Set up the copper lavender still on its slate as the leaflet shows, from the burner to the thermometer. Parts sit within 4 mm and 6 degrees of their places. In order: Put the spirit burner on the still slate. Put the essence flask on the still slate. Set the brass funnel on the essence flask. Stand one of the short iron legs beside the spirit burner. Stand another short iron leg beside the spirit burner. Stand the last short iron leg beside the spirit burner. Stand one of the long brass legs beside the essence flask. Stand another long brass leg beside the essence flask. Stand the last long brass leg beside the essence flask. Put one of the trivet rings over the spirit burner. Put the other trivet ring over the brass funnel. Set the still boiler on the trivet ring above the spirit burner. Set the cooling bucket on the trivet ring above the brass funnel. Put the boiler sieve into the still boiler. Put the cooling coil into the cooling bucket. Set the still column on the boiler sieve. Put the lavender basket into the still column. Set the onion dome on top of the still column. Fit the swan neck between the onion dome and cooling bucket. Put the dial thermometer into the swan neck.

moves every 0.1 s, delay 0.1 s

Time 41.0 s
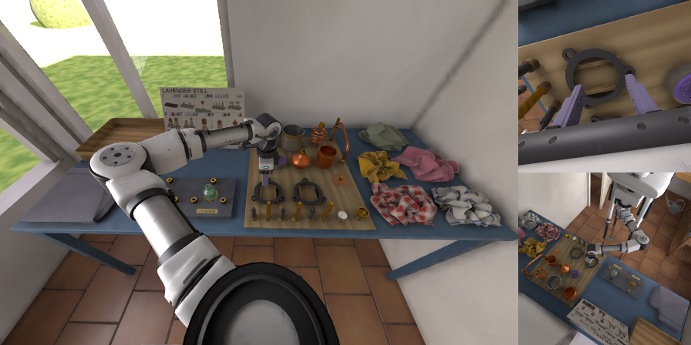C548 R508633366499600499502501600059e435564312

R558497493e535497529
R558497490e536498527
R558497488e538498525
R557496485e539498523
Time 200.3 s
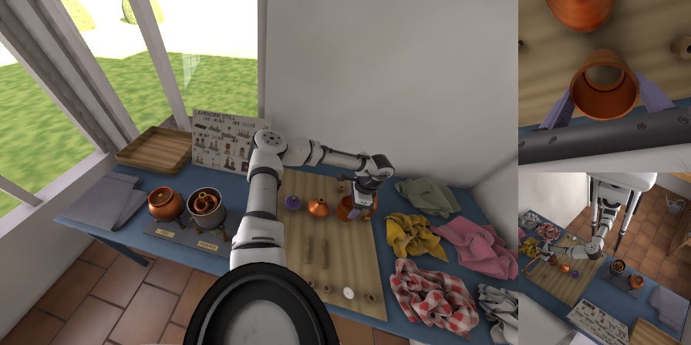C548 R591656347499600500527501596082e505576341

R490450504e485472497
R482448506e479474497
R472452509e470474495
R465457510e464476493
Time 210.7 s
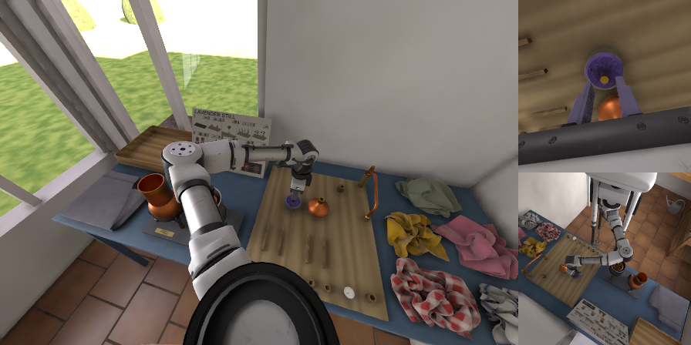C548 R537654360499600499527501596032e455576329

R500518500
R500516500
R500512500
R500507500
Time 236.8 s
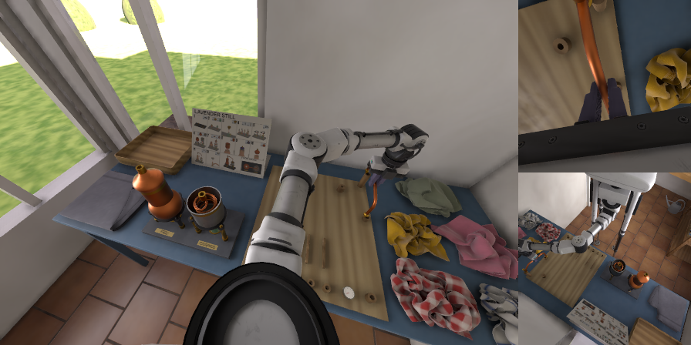C548 R612639363499600500596501473011e526574338

R445479489499495500500e441483507
R445480489499493500500e442483503
R444480489500491500500e444484499
R444481489500489501500e444486495
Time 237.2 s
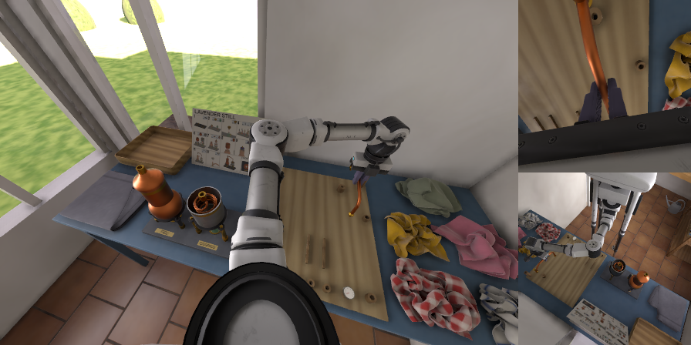C548 R590631358499600500598501479011e502568341

R444481489499486501500e445486491
R444480489499485500500e446485487
R444480489499483500500e446485483
R444480489500482500500e447485479
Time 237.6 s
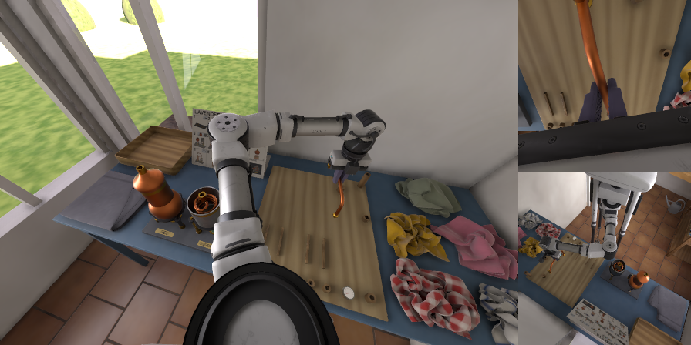C548 R568623354499600500600501497011e479562337

R444480489500481501500e449486476
R445480489499480500500e450487472
R446481490499479500500e452487469
R447482490499479500500e455488466
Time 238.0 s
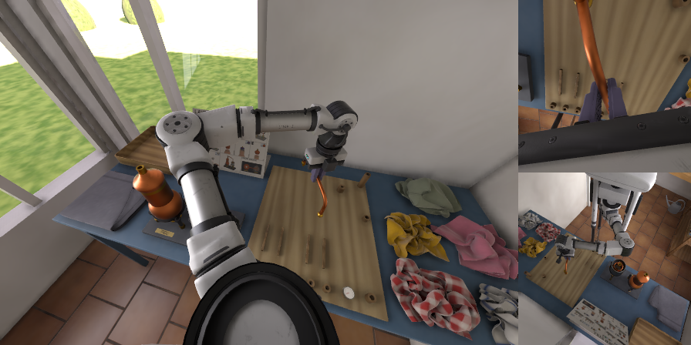C548 R545615349499600500597501523011e458556328

R448481490500480501500e458488464
R448481490500480501500e460490461
R448481490500479500500e462491458
R448482490499479500500e464493456
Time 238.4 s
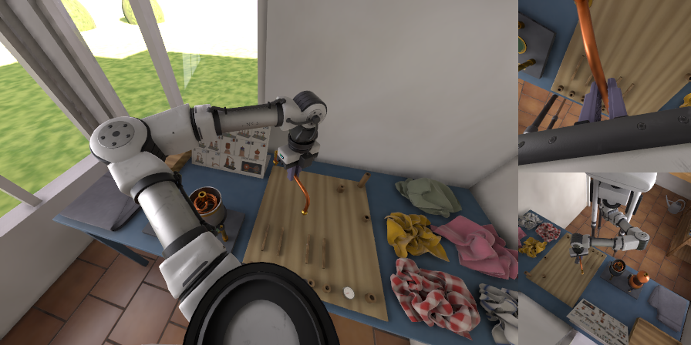C548 R524608345499600500587501550011e440552313

R447482490499480500500e468493454
R447482489500480501500e471494452
R446481489500480500500e474496450
R445480490500481500500e477497449
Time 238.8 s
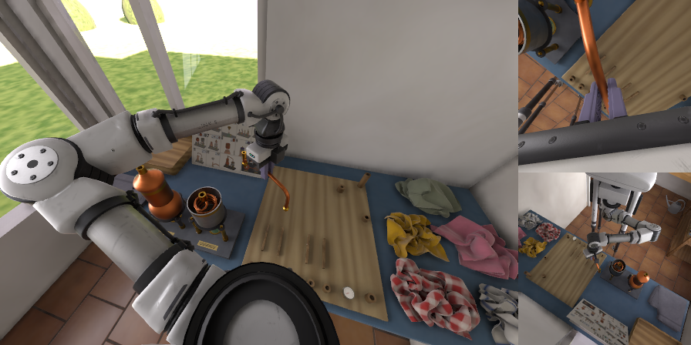C548 R502601341500600500568501573011e426549294

R444480490499482500500e481498450
R445481489500483501500e485499452
R445481489500485501500e488500455
R445481490500486500500e491501457
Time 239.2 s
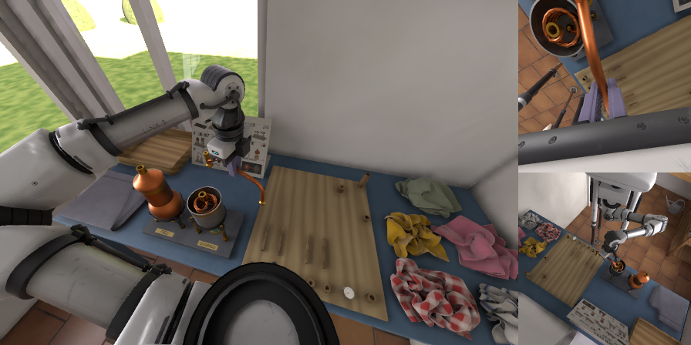C548 R480593337500600500547500588011e418549273

R445482490499488500500e494501462
R445482489500490500500e496503464
R444483489500493501500e498501467
R445484489500495501500e503490466
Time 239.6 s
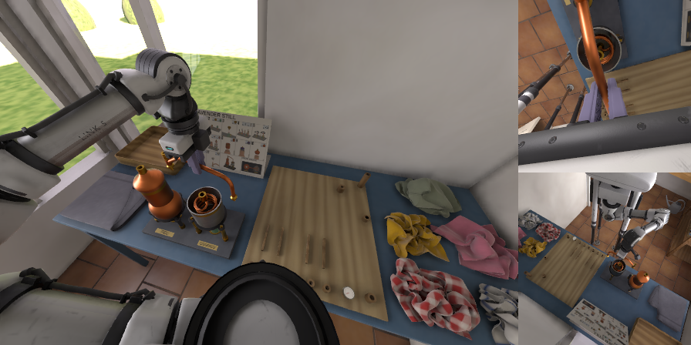C548 R457585332500600499531501595011e415550257

R449487491e505487471
R455491492e503495479
R468498494e499505488
R480504496e498506493
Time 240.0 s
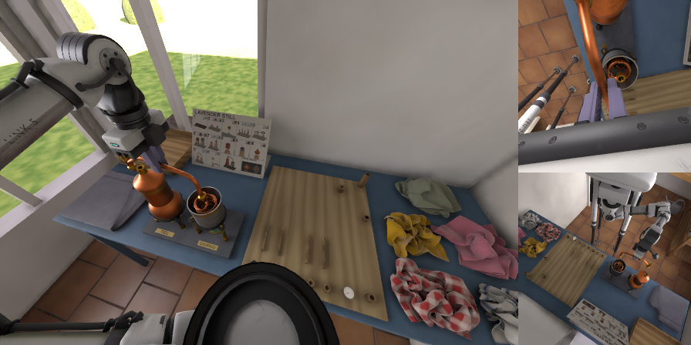C548 R436580328500600499527501596011e415547245

R492505499
hold
hold
hold
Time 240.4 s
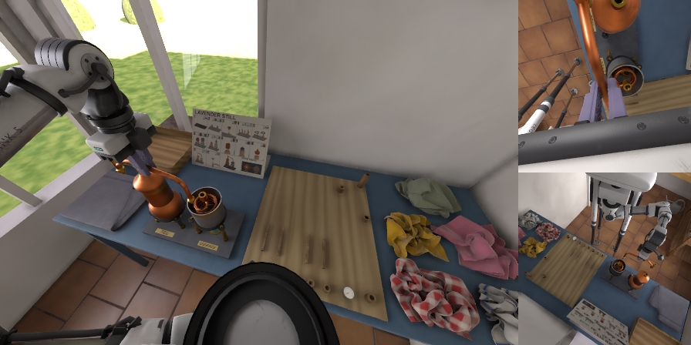C548 R431582327500600499527501596011e415549243

R503500508
R505501517
R507506525
R507510527e500499524
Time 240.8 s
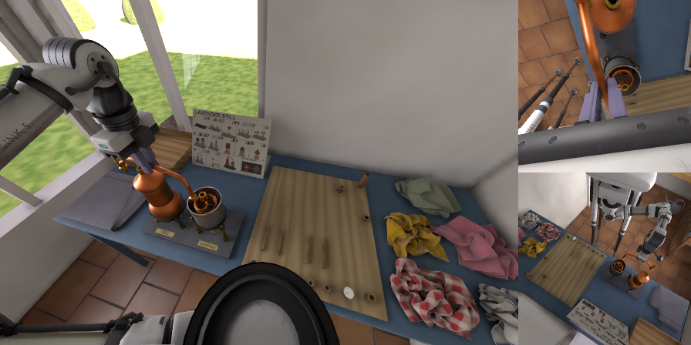C548 R432582331500600499527501596011e415549247

R505513518e500501516
R502512507e499503505
R501511501
R500510500
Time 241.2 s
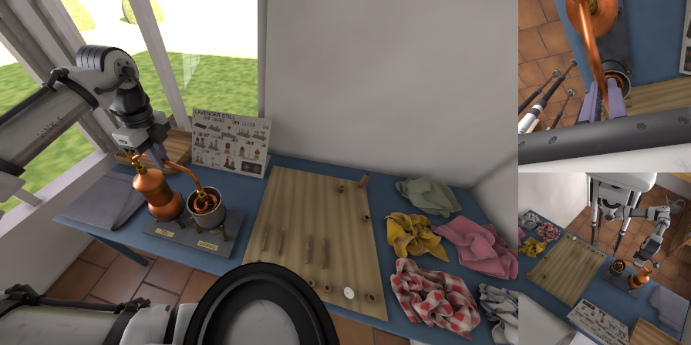C548 R434586338499600499527501596011e414550253

R500510500
R500509500
hold
hold
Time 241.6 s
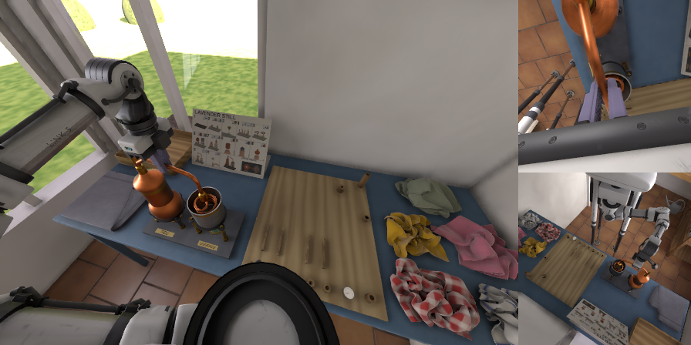C548 R434591338499600499527501596011e414552253

hold
R500502500500500500515
hold
hold
hold
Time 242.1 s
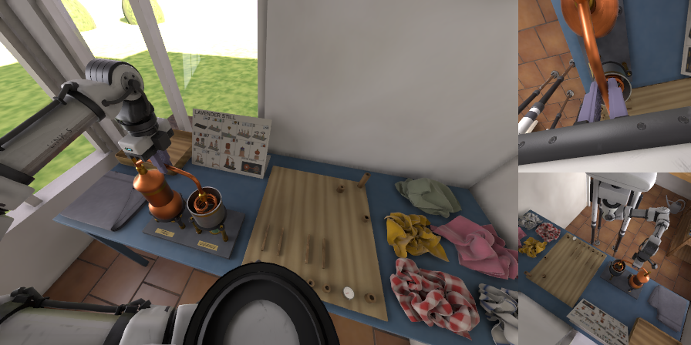C548 R434591338500600500527501596019e413552253

hold
hold
R500495500
R500486500
R504474501e505486504
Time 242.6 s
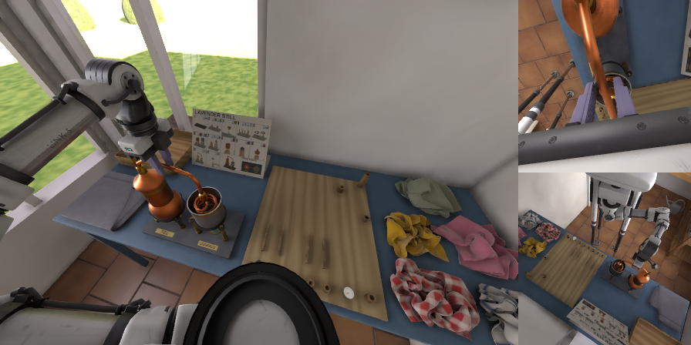C548 R434590338500600500527501596026e414552253

R511464503e508479509
R524467507500500500528e510476514
R540483510e509482520
R552500511e507489524
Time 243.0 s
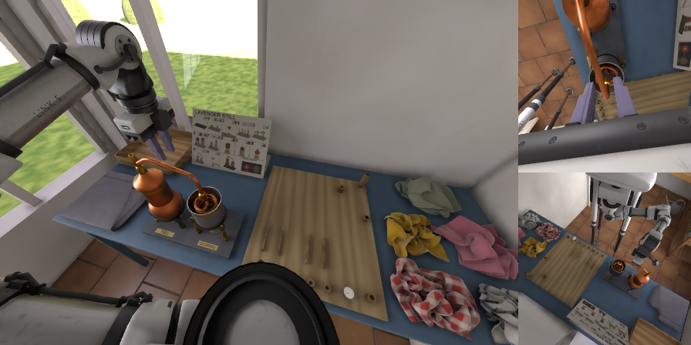C548 R441577340499600500527500596026e416545256

R556512511e506493526
R556517509e507494526
R555519506e508495527
R555519503e506505532
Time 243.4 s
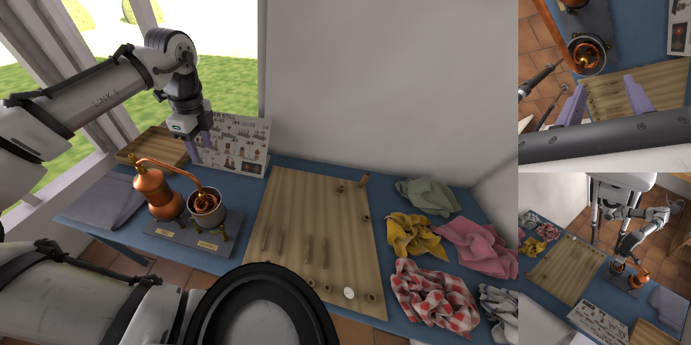C548 R464582344499600499527501596054e419541266

R556519501e505512537
R556519499500500499500e508508536
R555519496e511508538
R555518492e512512539
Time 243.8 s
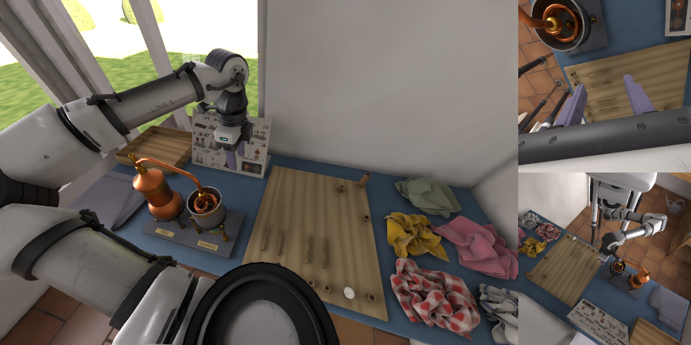C548 R486590344499600499527501596054e422543280

R555519489e515508537
R554519485e519501534
R553518481e520509538
R551518478e522510538
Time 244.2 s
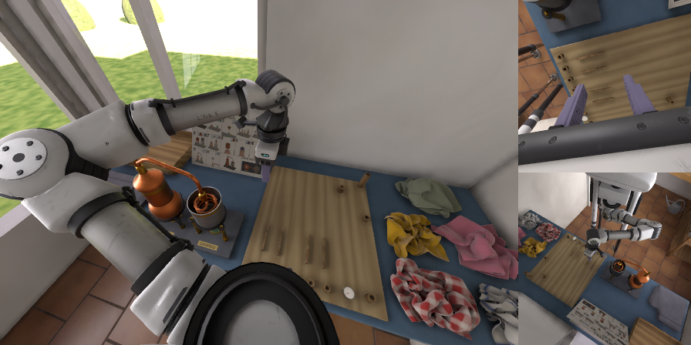C548 R509597339499600500527501596054e429545295

R550519475e526503534
R548519472e528505534
R546518468e531513537
R544518466e534508534
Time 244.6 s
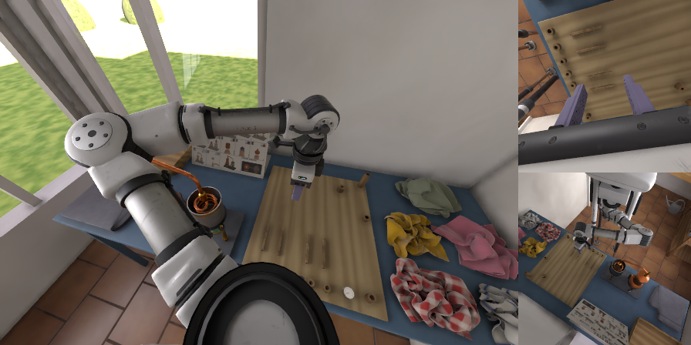C548 R529605328499600500527500596054e439548311

R542519464e538498529
R539518461e541492525
R537518458e544503528
R535519457e548513530
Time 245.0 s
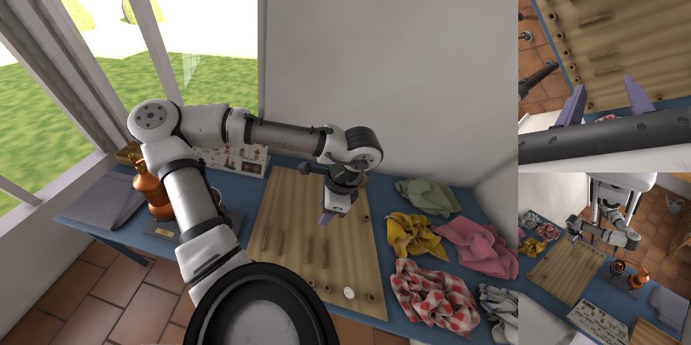C548 R546613313498600500527500596054e455548323

R534519455e552510527
R531521455e555501520
R528526455e557499516
R524533458e557504513
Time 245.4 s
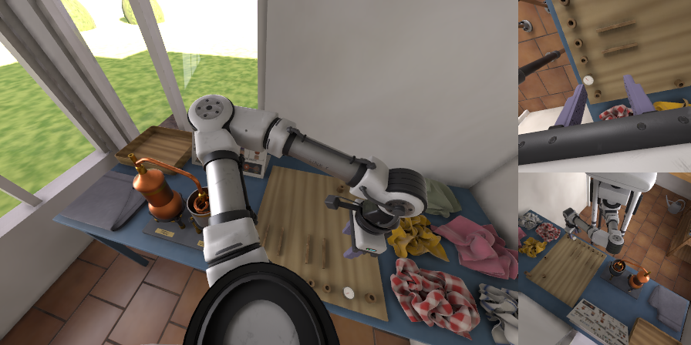C548 R559621295499600500527500596054e477551334

R520539463e556511510
R516545469e550519509
R512550476e545524506
R508552483e535527505
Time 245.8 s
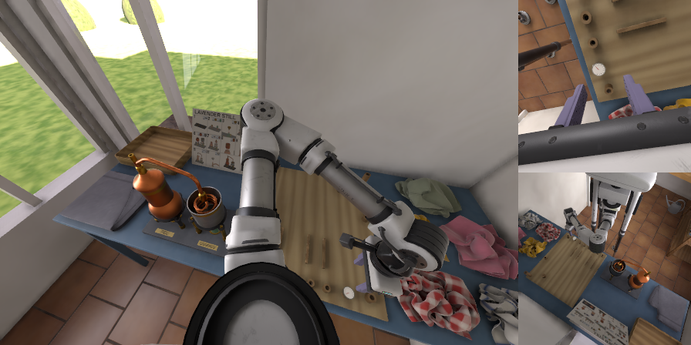C548 R567638280498600500527500596054e501555338

R505549490e525528504
R502541495e516524503
R501529498
R501517500
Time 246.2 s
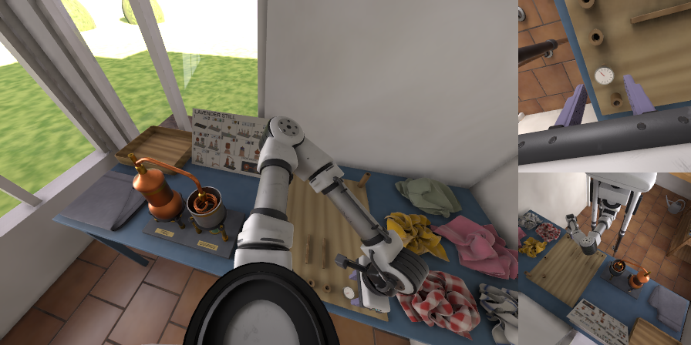C548 R569657276499600500527500596054e513566339

R500507500
R500502500
hold
hold
R500508500
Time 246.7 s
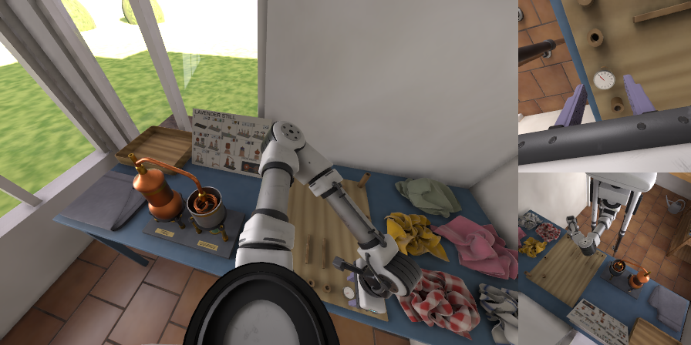C548 R569660276499600500527500596054e514569340

R500516500500501499500
R500520500
R500517500
R500511500
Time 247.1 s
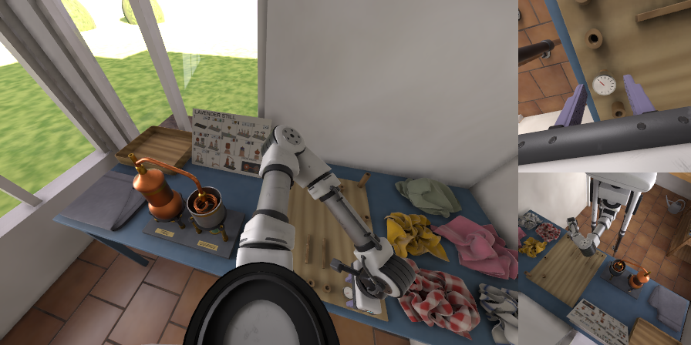C548 R569665276500600500528500596054e515573340

hold
hold
R500499500500500500460
R500500500500500500460
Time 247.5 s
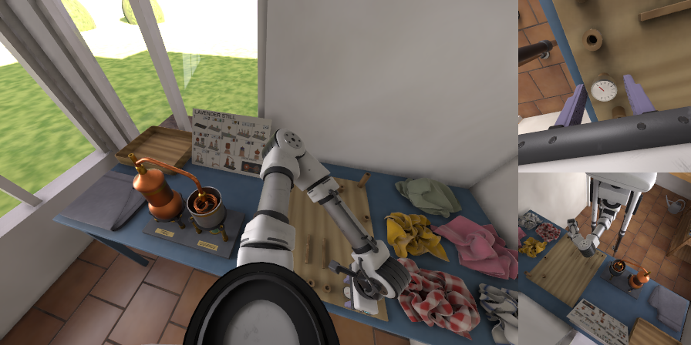C548 R569668276500600500528500596054e515575340

R500500500500500500460
R500500499500500500460
R500500500500500500463
hold
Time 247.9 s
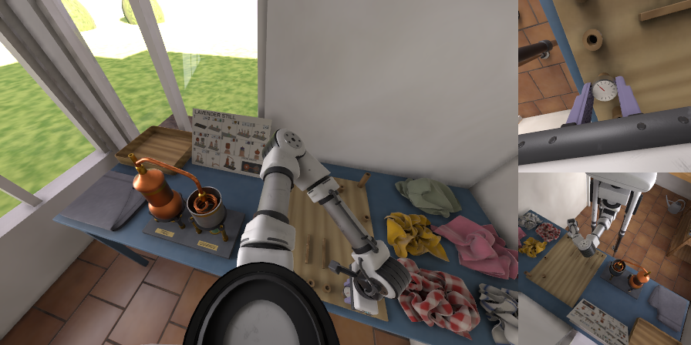C548 R569668276500600500528500596032e515575340

hold
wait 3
R500491500e499491500
R500480500e498482499
R499465501
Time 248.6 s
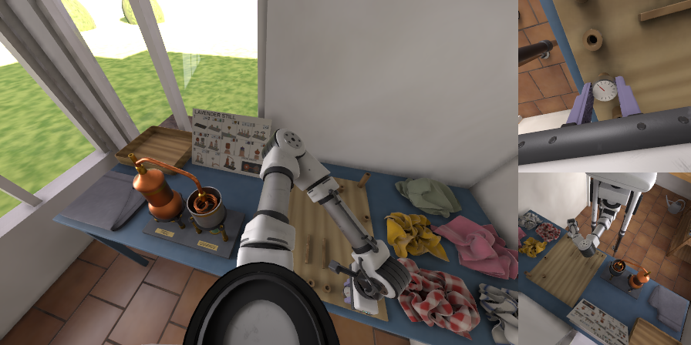C548 R569667276500600500528500596032e515574340

R499455502
R497448507
R495446512e470466496
R492446519e461467494
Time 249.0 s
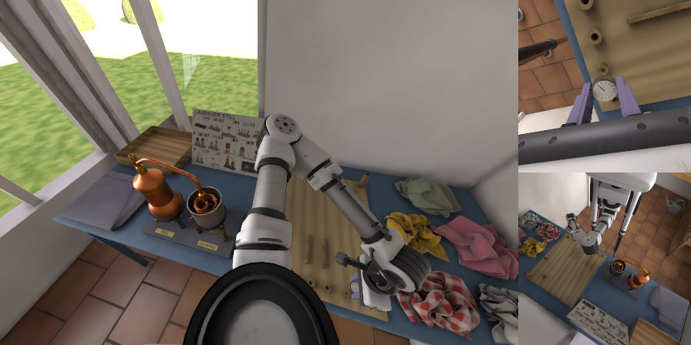C548 R568650277500600501528499596032e510562339

R489449525e453472493
R485455533
R482461540
R479468545
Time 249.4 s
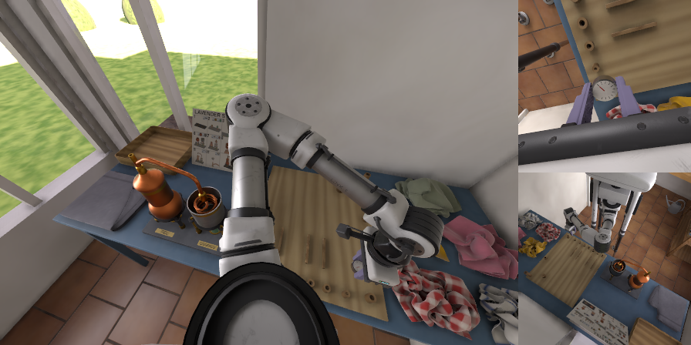C548 R564629287500600500528500596032e491551337

R475474547e444500485
R473479548e448502483
R471481548e452503481
R469481548e457504480
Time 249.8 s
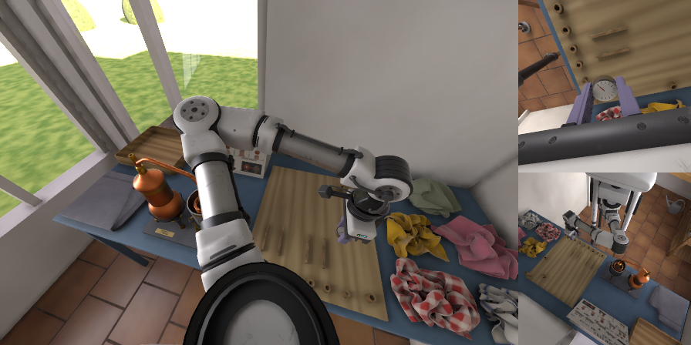C548 R554618306500600500528500596032e468551331

R467481546500499501500e461504480
R465482544e466505480
R463482542e468504479
R461482541e470503478
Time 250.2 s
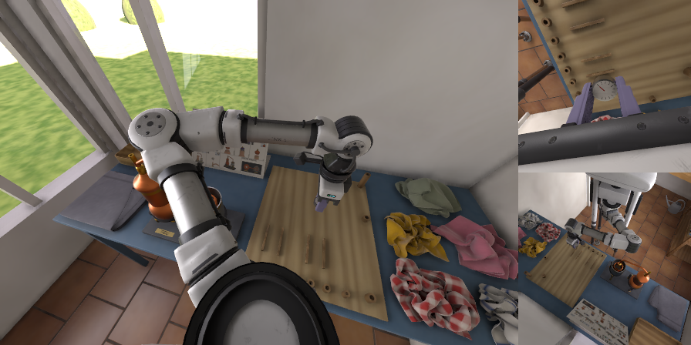C548 R541610324500600499527501596032e451553323

R459481538e474503479
R457481535e475503478
R455482533e477503478
R452482529e479503478
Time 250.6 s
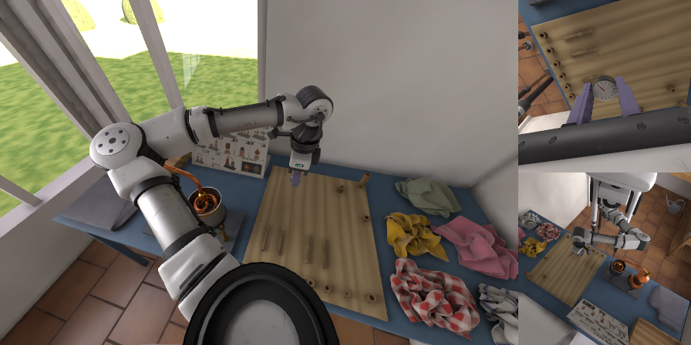C548 R525602340500600499527501596032e439555314

R451481526e480502478
R449481522e481492473
R448482519500501501500e483483469
R446482514e484486469
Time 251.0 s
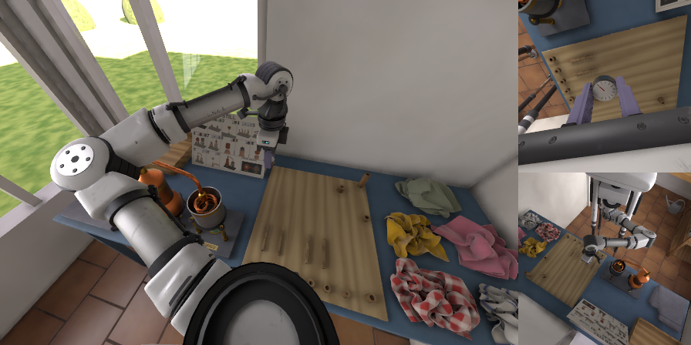C548 R505595351500600499527501596032e431555304

R445481511e485496473
R445481507e485501474
R444481504e488492471
R444481500e490484467
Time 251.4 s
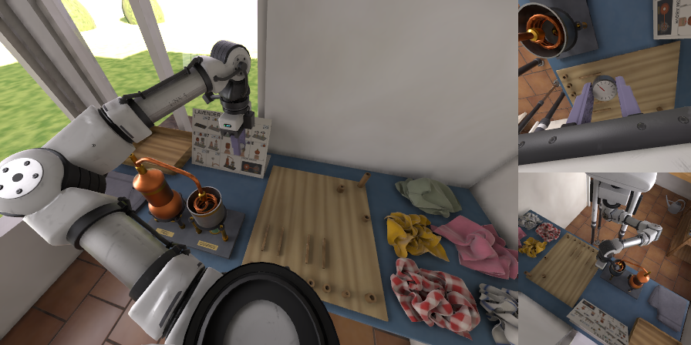C548 R482587356500600499528501596032e424552292

R444481497e491487468
R445482494e491496472
R445482492e492499475
R445483488e493498474
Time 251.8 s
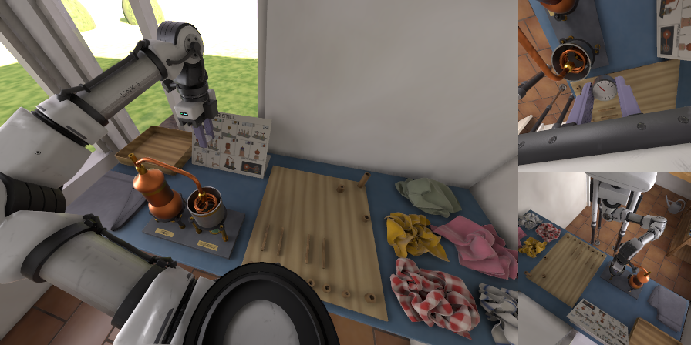C548 R459579355500600499528501596032e420548279

R445483486e497487470
R446484484e499485470
R446484482e498492474
R446487480e496501478
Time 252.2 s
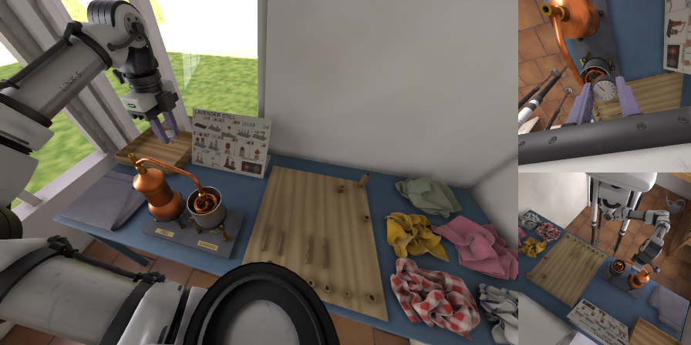C548 R437572350500600499528501596032e418544268

R447490479e496503480
R452496479e496504481
R458502480e499499480
R473510487e501495483
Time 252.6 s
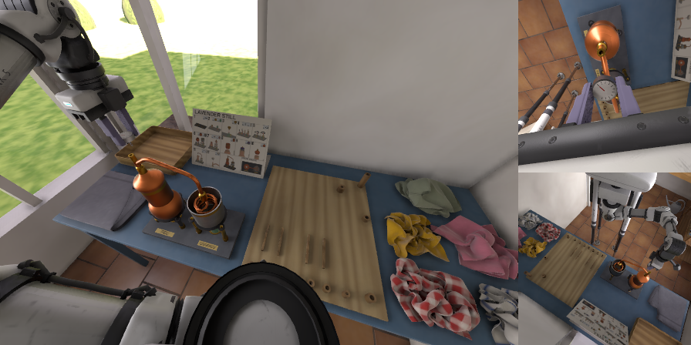C548 R415568341500600499528501596032e416545259

R487514494e501497488
R496510499
hold
R500500500
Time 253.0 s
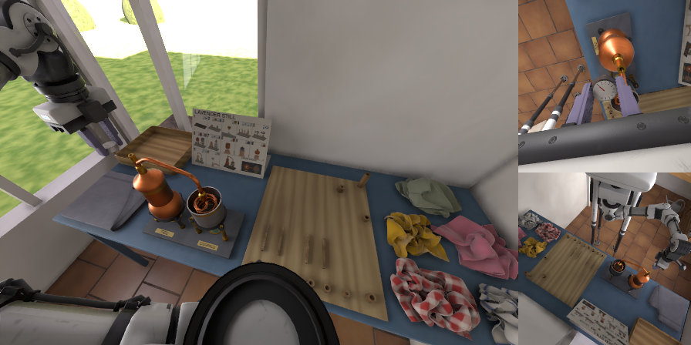C548 R408572338500600499528501596032e416544254

hold
R501500501
R502500507
R504502513
R506507517
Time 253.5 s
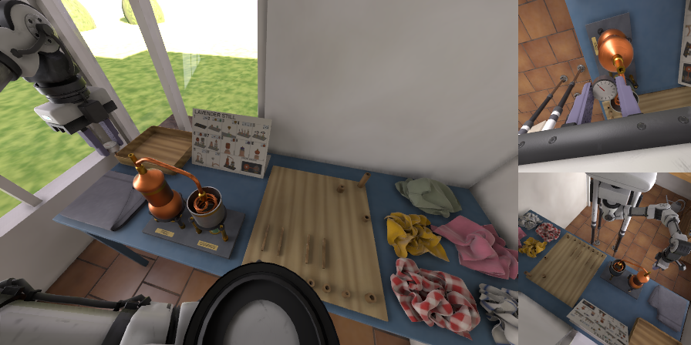C548 R408572339500600499528501596032e417544255

R505512517
R503513511
R501512504e499503501
R501510500
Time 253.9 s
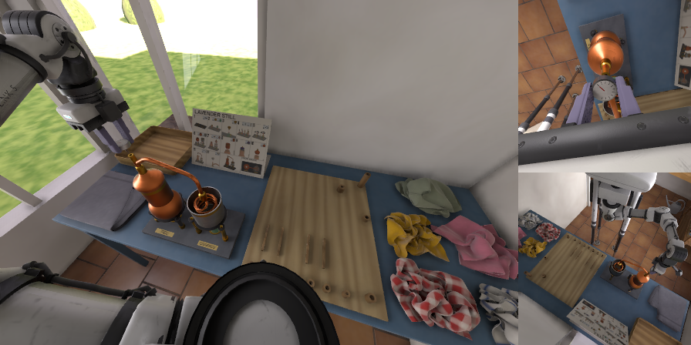C548 R410576345500600498528502596032e416546260

R500508500
R500508500
R500508500
R500508500
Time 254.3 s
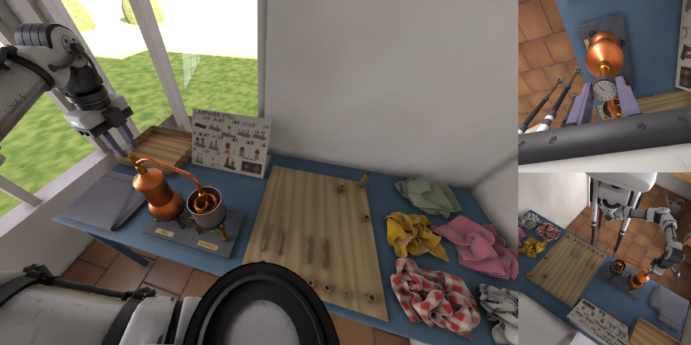C548 R410580345500600499528501596032e416547259

R500508500
hold
hold
R500502500500500500516
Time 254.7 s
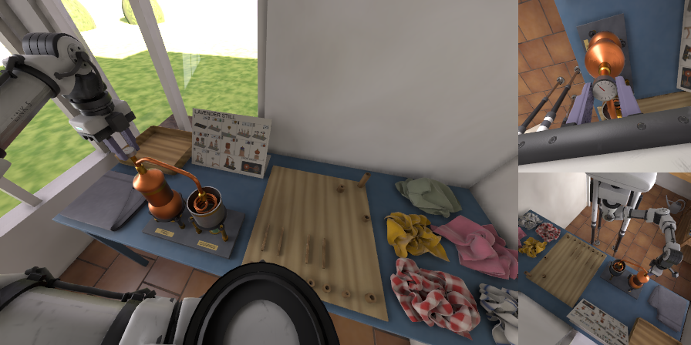C548 R410583345500600499528501596032e415549259

hold
hold
hold
hold
hold
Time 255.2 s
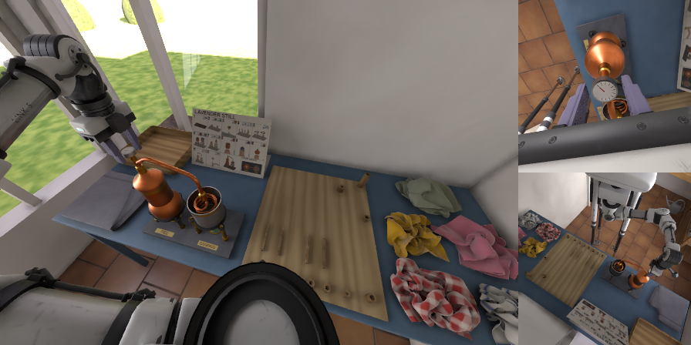C548 R410583345500600499528501596048e415549259

R500498500
R500494500
R500487500
R500478500e505487503
R501471500e507483504
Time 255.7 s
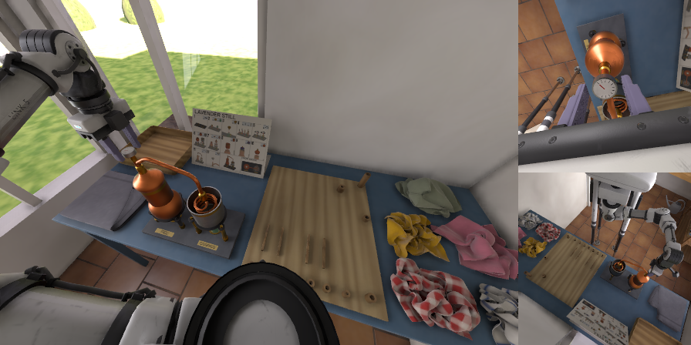C548 R410581345500600499528501596048e415548259

R507467498e507483503
R515469496e505490503
R527474493e502495500
R535481490e500499498
